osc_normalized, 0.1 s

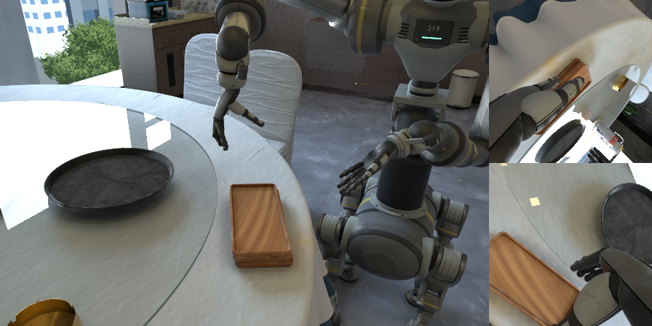R 622 -326 206, -26 50 -82, 41 -71 -57, 81, tips 13 -10 103, 18 89 104, 3 90 105, -11 90 102, -24 88 86. L 519 -95 167, 58 -72 37, -37 16 91, 41, tips 58 -73 73, 29 -122 79, 5 -132 81, -19 -125 78, -41 -104 69. Camera 1337 65 553, -78 -42 -46, -48 88 1

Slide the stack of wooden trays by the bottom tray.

[0.001, 0.002, -0.061, 0.003, 0.011, 0.000, -1.00, 0.000, 0.000, 0.000, 0.000, 0.000, 0.000, 0.000, 0.000, 0.000, 0.000, 0.000, 0.000, 0.000, 0.000, 0.000, 0.001, 0.001, -0.057, 0.000, 0.000, 0.000, -0.03, 0.000, 0.000, 0.000, 0.000, 0.000, 0.000, 0.000, 0.000, 0.000, 0.000, 0.000, 0.000, 0.000, 0.000, 0.000]
